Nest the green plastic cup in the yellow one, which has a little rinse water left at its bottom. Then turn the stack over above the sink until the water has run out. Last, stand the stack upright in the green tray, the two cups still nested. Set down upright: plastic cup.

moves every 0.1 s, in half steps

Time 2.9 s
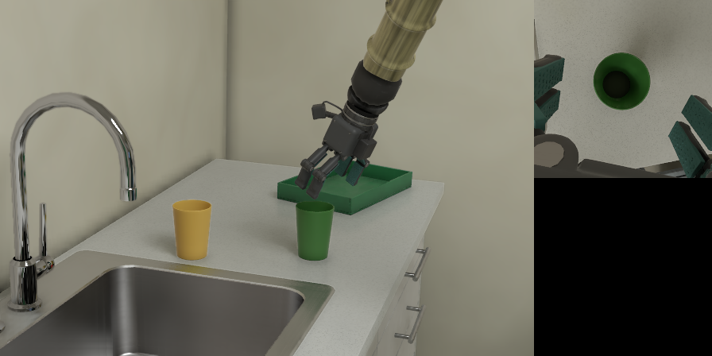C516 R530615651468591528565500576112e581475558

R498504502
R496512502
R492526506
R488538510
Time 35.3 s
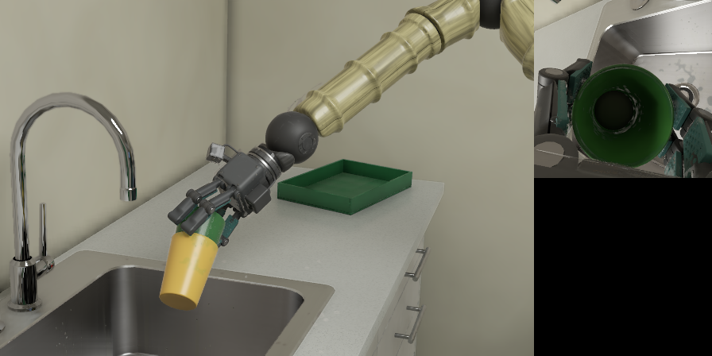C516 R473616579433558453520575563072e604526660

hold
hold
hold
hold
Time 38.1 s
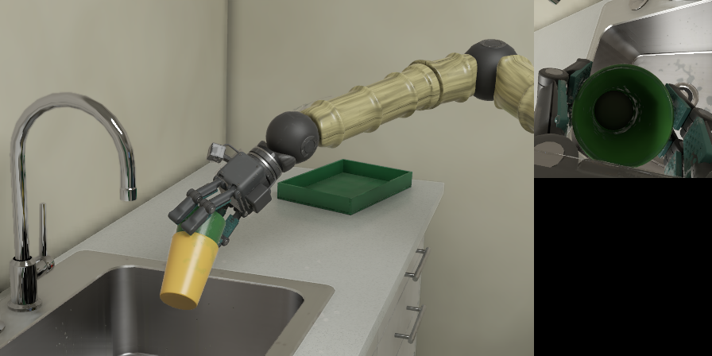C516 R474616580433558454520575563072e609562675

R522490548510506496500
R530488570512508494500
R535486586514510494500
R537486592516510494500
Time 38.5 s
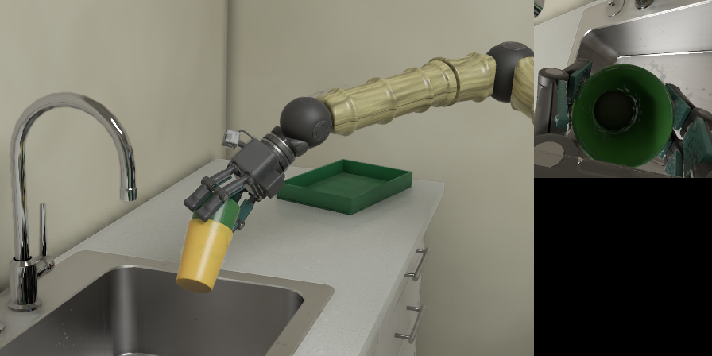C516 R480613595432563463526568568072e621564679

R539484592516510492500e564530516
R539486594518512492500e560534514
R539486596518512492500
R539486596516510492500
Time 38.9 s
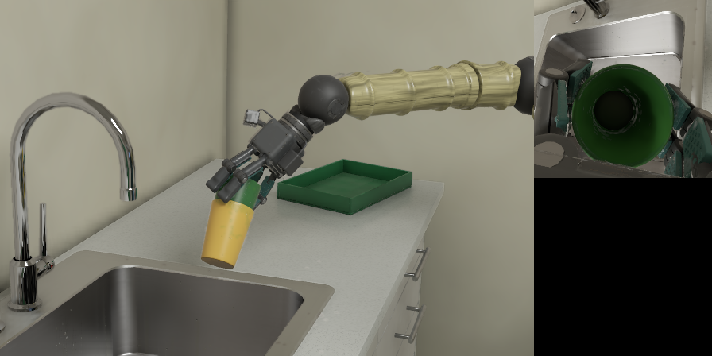C516 R488610616433571477535557574072e635571682

R539486594516510492500
R539486594516512492500
R539486594514512492500
R539488594514512492500
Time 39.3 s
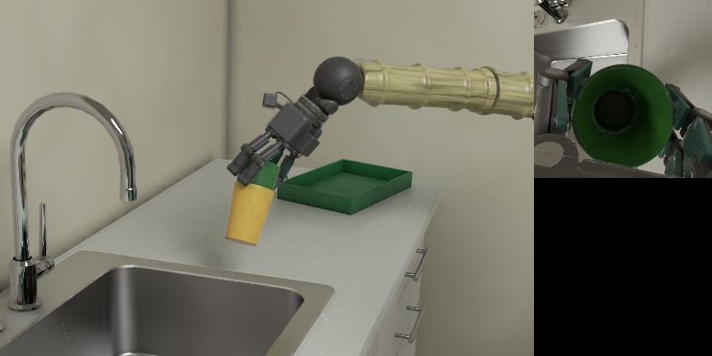C516 R497608637436576490544547576072e646578683

R539488596514512492500
R537490596514512490500
R539490596514512490500
R539490596514512492500
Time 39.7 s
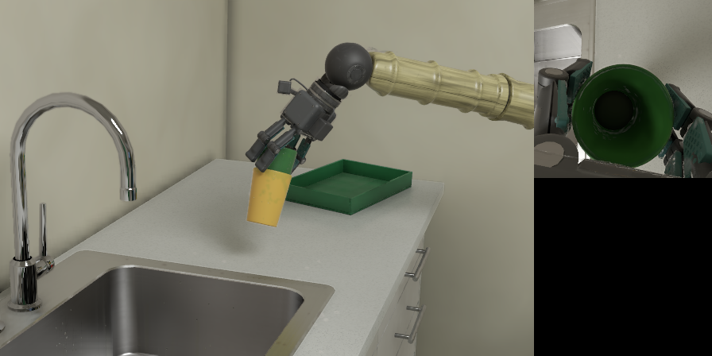C516 R506606659441581503553536576072e654585683

R539492596512512492500
R539494596512512490500
R539494594510512490500
R541492596510514492500
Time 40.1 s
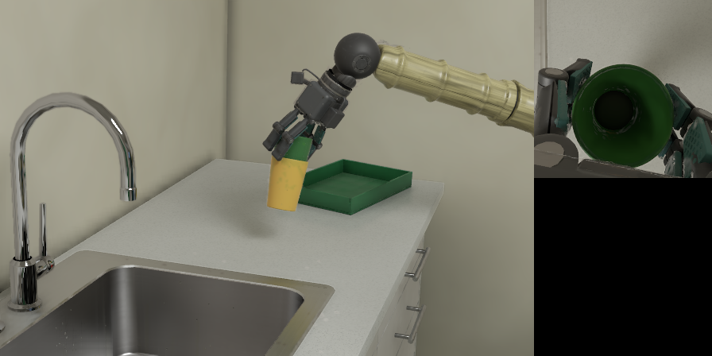C516 R514605680447584514562526574072e659591683

R541494596512514492500
R539494594512514492500
R539496594510514492500
R539496592508514492500
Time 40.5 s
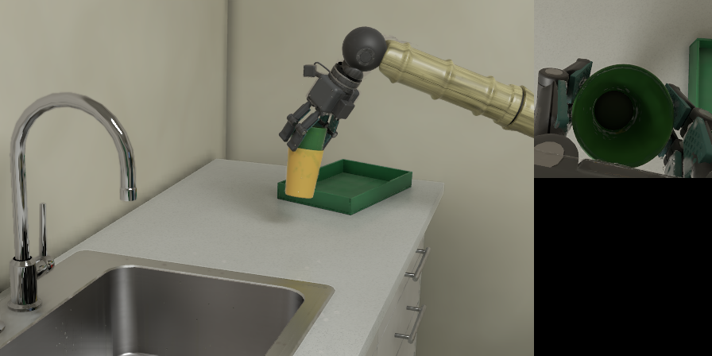C516 R523604702454585525570518569072e662595682

R539496592508514492500
R539496590508514492500
R539496590508516492500
R539496588508516492500
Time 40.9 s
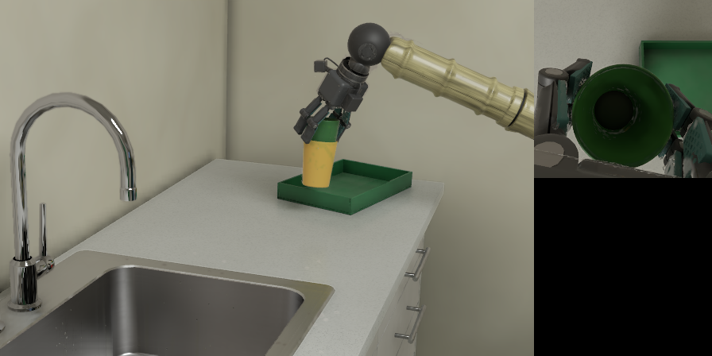C516 R532605724462587533578511562072e664597682

R539496586508516492500
R539496584506518494500
R539494584506518494500
R537494582506516494500
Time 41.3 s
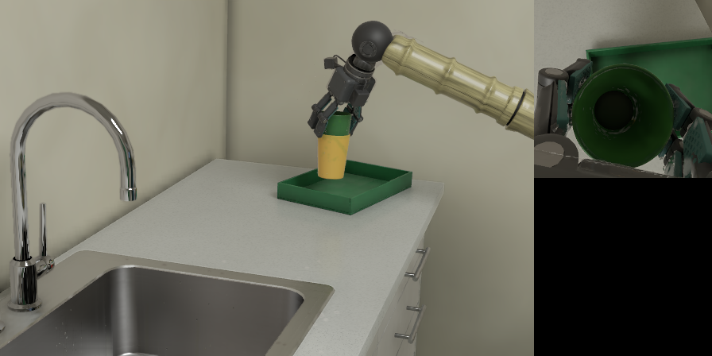C516 R541606746471587540586505552072e663596682

R535494574506516496500
R530494564506514496500
R520492542504510496500
R510492520504506498500
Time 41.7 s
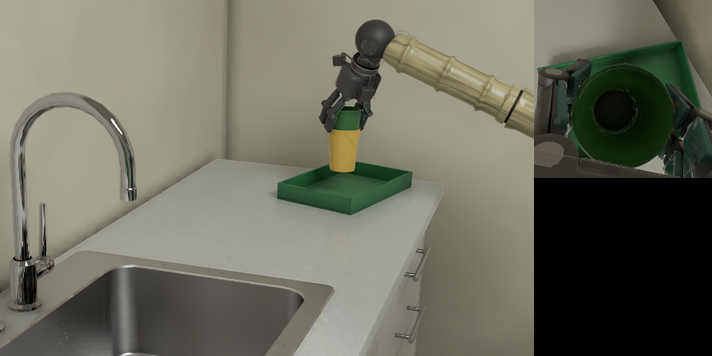C516 R548606762478587544590501543072e662594682

R502492502
hold
hold
R494494486500500498500
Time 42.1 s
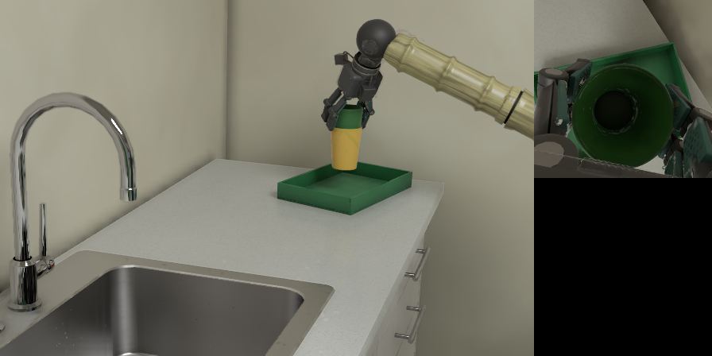C516 R549606764479586546591501542072e662594682

hold
hold
hold
hold
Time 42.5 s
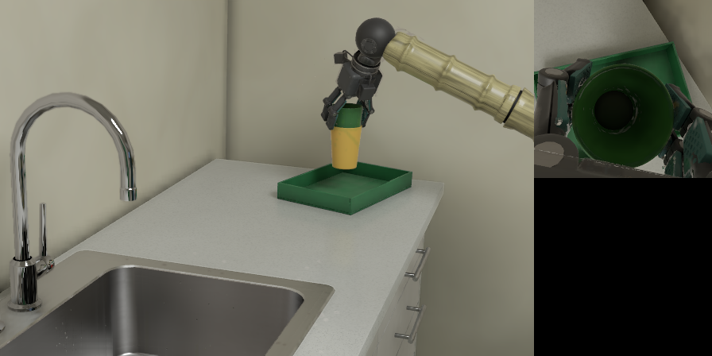C516 R549605763479586546591500541072e662594682

R494504492
R492504490
R492504490
hold
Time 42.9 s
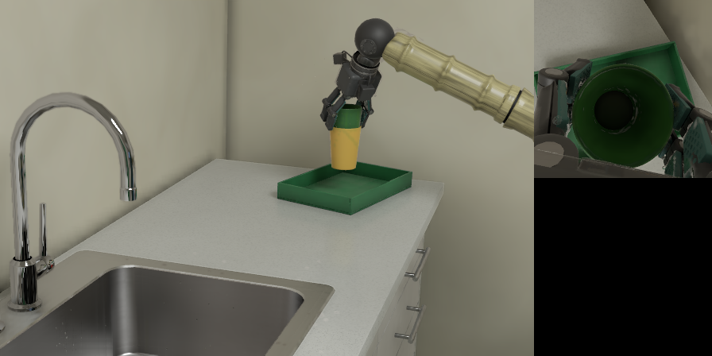C516 R548605762479586546591500541072e662594682

hold
hold
hold
hold
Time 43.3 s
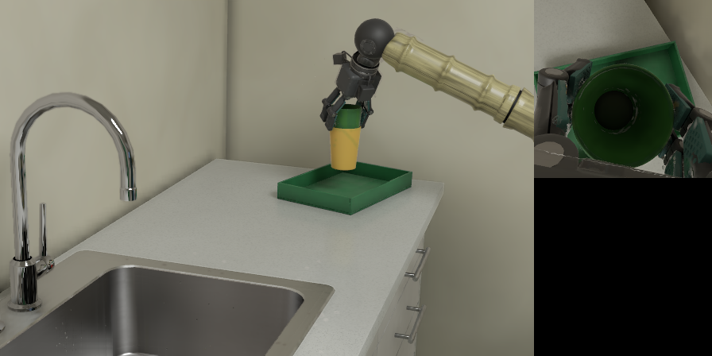C516 R548605762479586546591500541072e662594682

hold
R496504494
R496514494
R496528494
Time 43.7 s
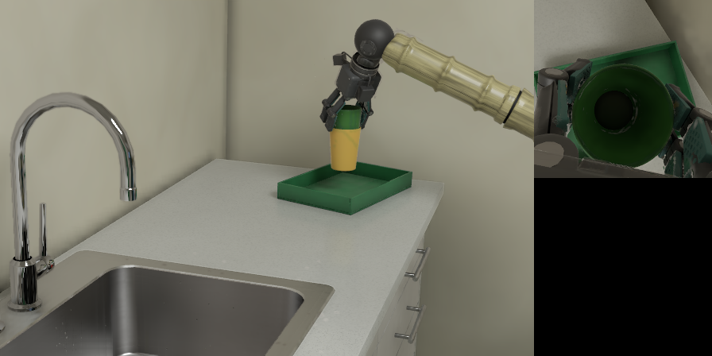C516 R548606762479586546591500541072e662594682

R496548494
R496562494
R496556494
R498540494
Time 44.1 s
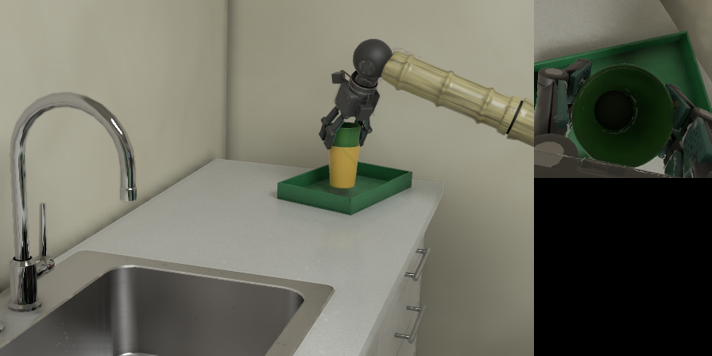C516 R548617762479586546591500541072e665597682

R496526494
R496520494
hold
hold
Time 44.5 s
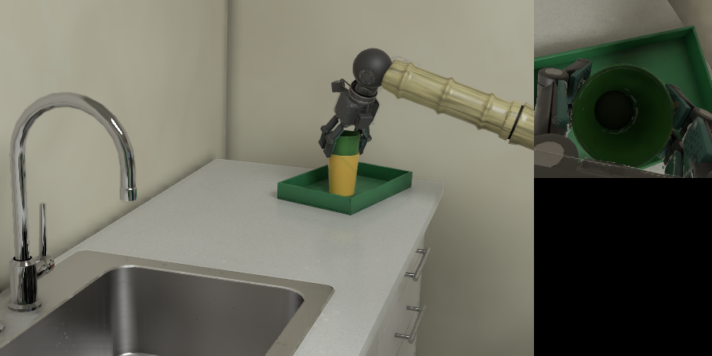C516 R548621762479586546591500541072e666598682

hold
R496504492
R496506492
R496510494
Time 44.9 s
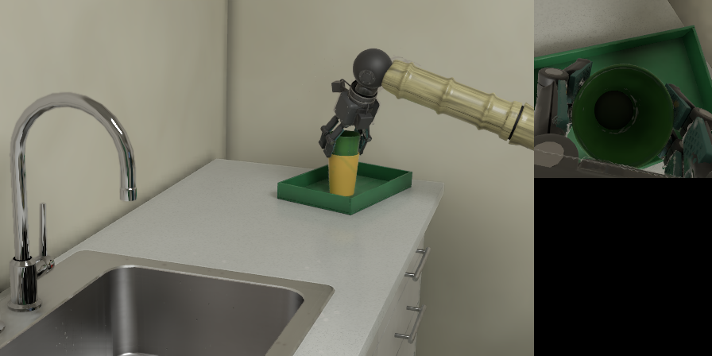C516 R548621762479586547591500541072e666599682

R506496498500500500500
hold
R500502496500500500500
hold
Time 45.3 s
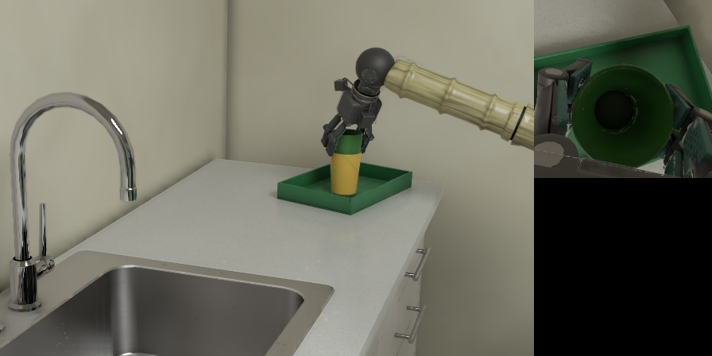C516 R549621762479586547591500540072e667599681

hold
R496500494
hold
R496502494498498500533
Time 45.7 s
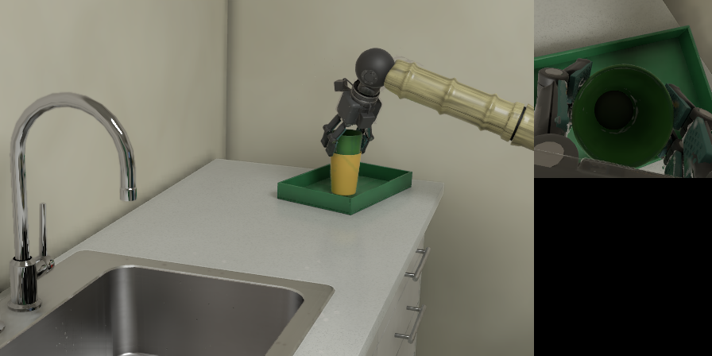C516 R549621763479585548592500540072e667599681

hold
hold
R496502492500500498500
hold
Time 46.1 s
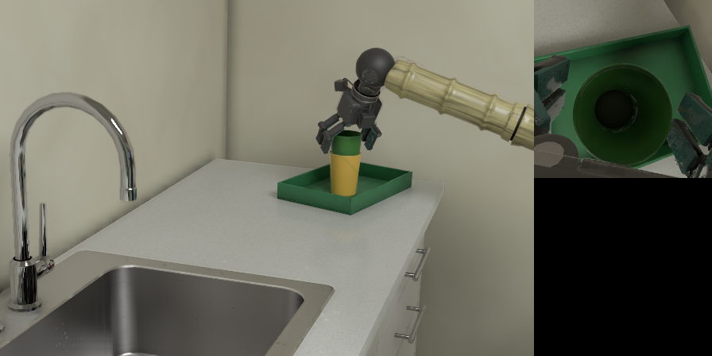C516 R549621763479586547591500540105e667599681

R496502494
R498496492
R500484490
R502462482
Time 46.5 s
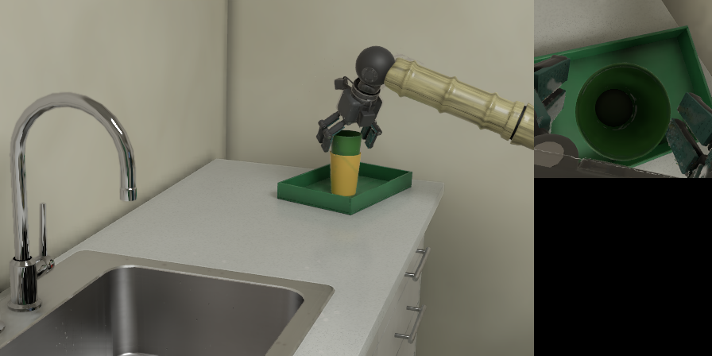C516 R550619762479586547592500540105e666599681

R504436474
R506416466
R510404462
R512406460
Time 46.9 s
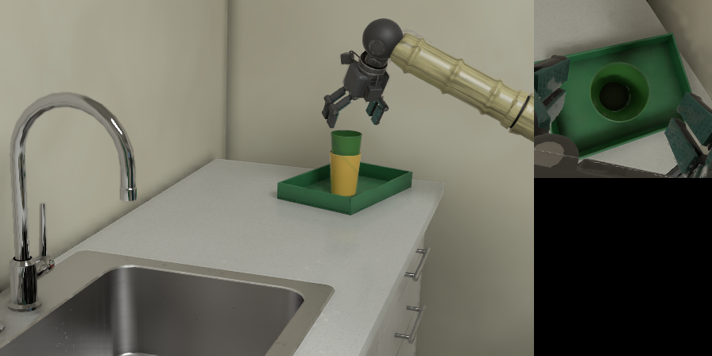C516 R552602757479586547591500540105e665597682

R510412458
R506430464
R502454474
R500476486
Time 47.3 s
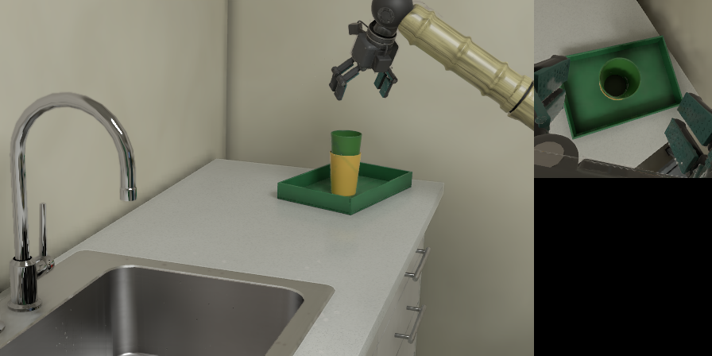C516 R555586750479586547591500541105e663594682

hold
R498500500
hold
hold
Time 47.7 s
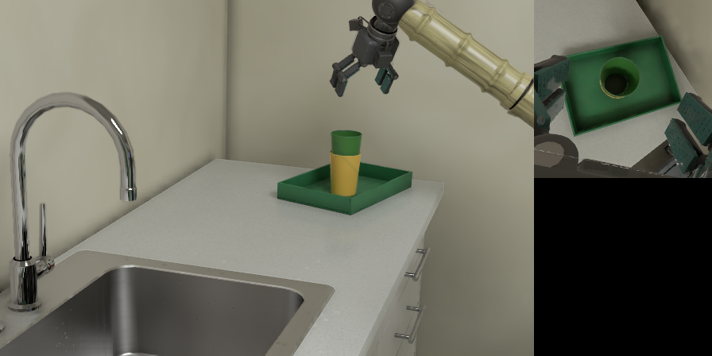C516 R555585749479586547591500541105e663594682

hold
hold
R500502500
hold
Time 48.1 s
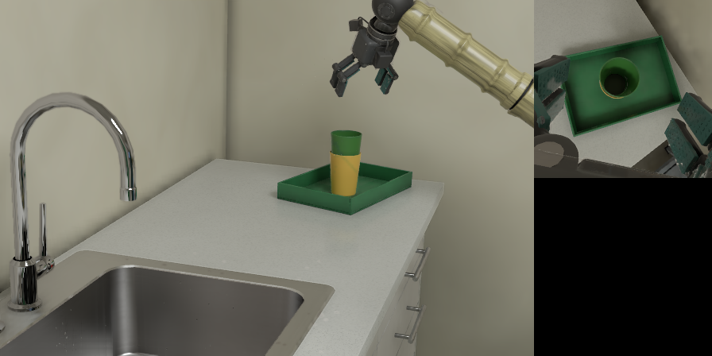C516 R555585750480586547591499541105e663594682

hold
hold
hold
hold
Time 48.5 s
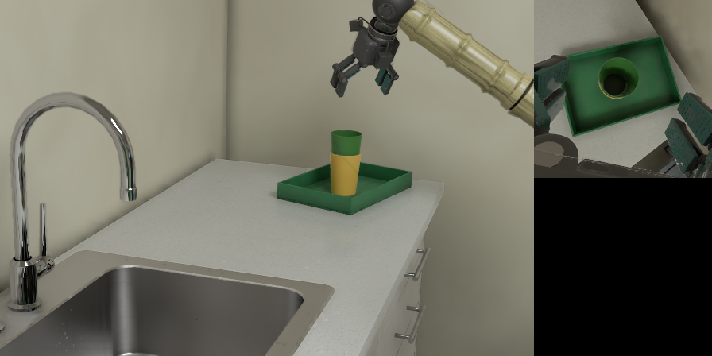C516 R555585750479586547591500541105e663594682

hold
hold
hold
hold
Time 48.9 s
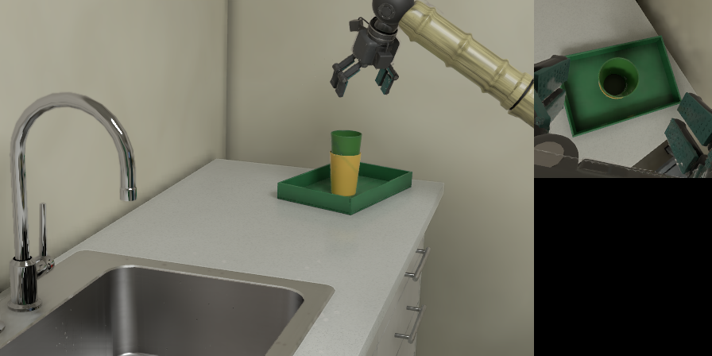C516 R555585750479586547591500541105e663594682

hold
hold
hold
hold
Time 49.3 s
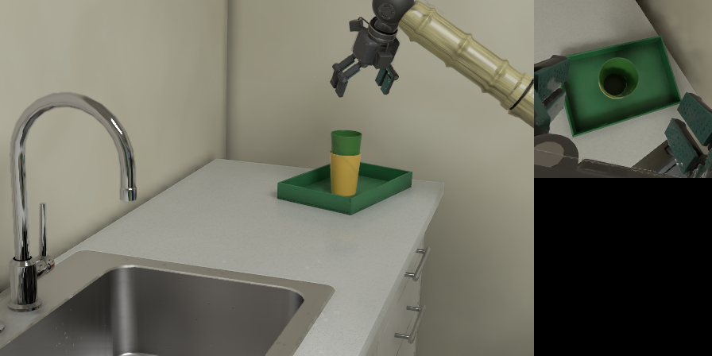C516 R555585750479586547591500541105e663594682

hold
hold
hold
hold
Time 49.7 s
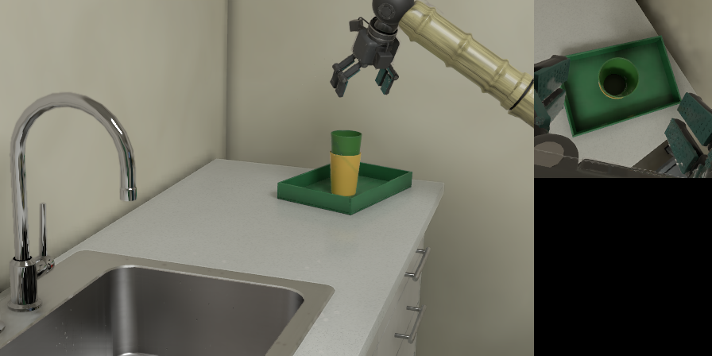C516 R555585750479586547591500541105e663594682

hold
hold
hold
hold
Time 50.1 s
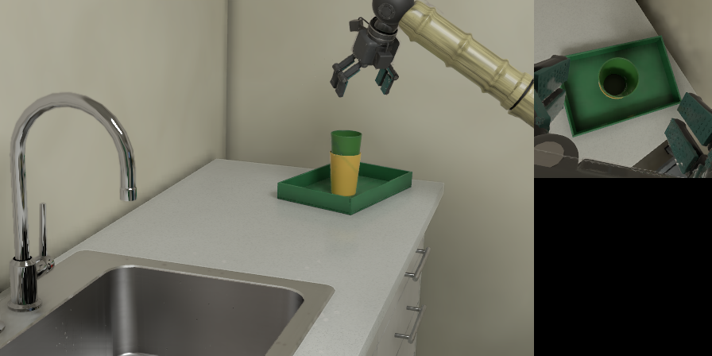C516 R555585750479586547591500541105e663594682

hold
hold
hold
hold
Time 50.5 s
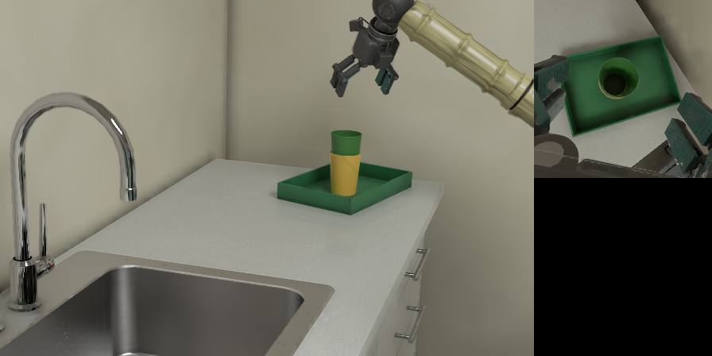C516 R555585750479586547591500541105e663594682

hold
hold
hold
hold
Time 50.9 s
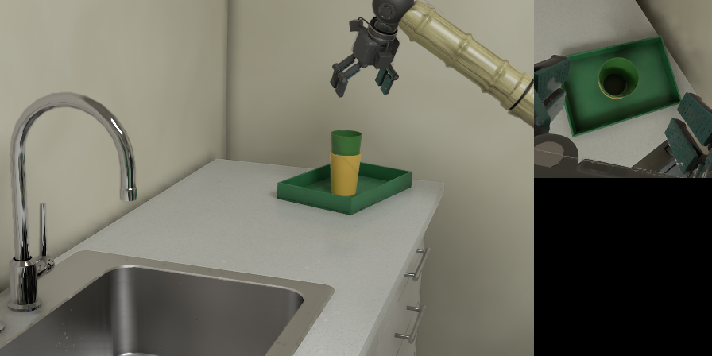C516 R555585750479586547591500541105e663594682

hold
hold
hold
hold
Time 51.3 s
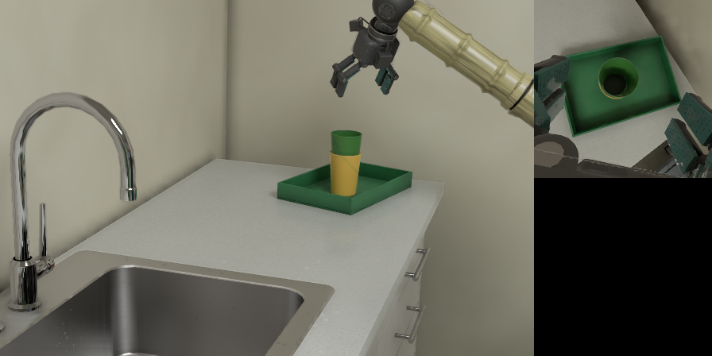C516 R555585750479586547591500541105e663594682

hold
hold
hold
hold
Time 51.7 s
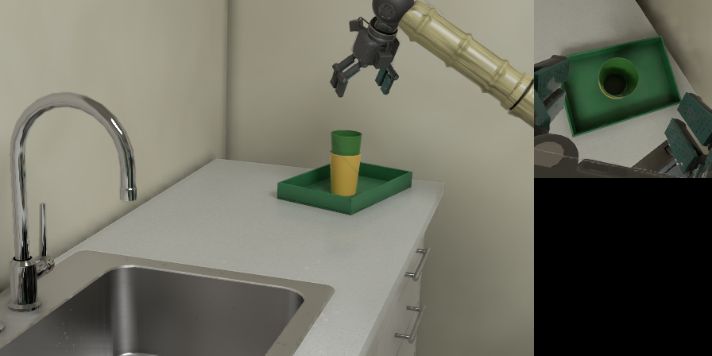C516 R555585750479586547591500541105e663594682

hold
hold
hold
hold
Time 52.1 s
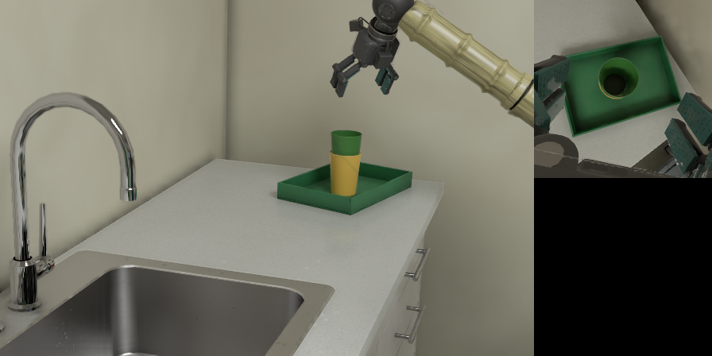C516 R555585750479586547591500541105e663594682

hold
hold
hold
hold
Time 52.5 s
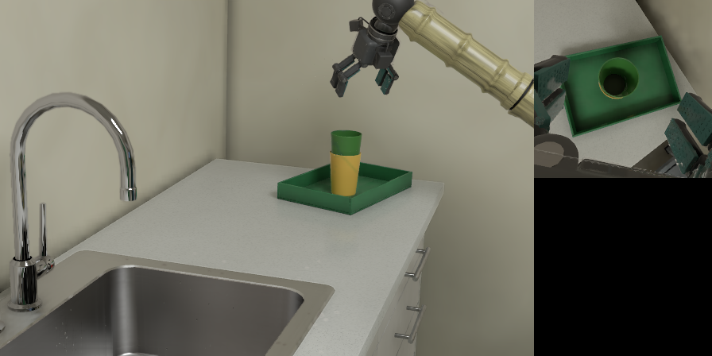C516 R555585750479586547591500541105e663594682

hold
hold
hold
hold
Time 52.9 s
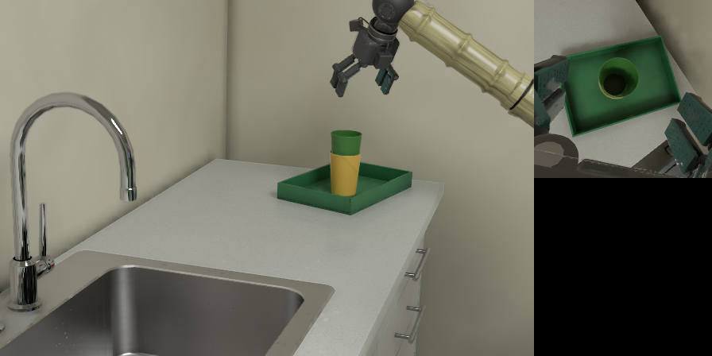C516 R555585750479586547591500541105e663594682

done
